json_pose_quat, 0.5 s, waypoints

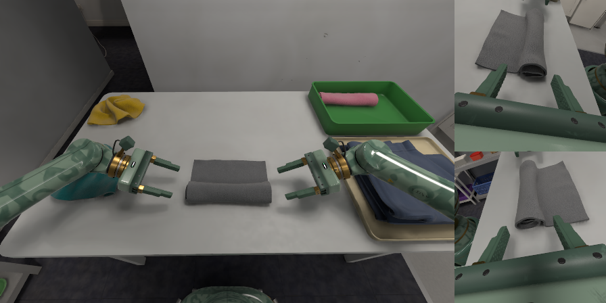R 428 -166 60, -8 89 -45, 100 7 -4, 75. L 434 159 59, -7 -88 -46, -100 7 2, 75. Base. Head 0 52. Camera 186 0 512, 61 0 -79, 0 -100 0
{"right": {"position": [0.428, -0.166, 0.060], "rotation": [0.394, -0.590, -0.616, -0.343], "gripper": 0.075}, "left": {"position": [0.434, 0.159, 0.059], "rotation": [0.387, 0.587, -0.621, 0.346], "gripper": 0.075}, "base": [0.000, 0.000, 0.000], "head": [-0.001, 0.909]}

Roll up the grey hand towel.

{"right": {"position": [0.419, -0.111, 0.022], "rotation": [0.390, -0.594, -0.588, -0.386], "gripper": 0.078}, "left": {"position": [0.426, 0.104, 0.022], "rotation": [0.389, 0.587, -0.595, 0.388]}}
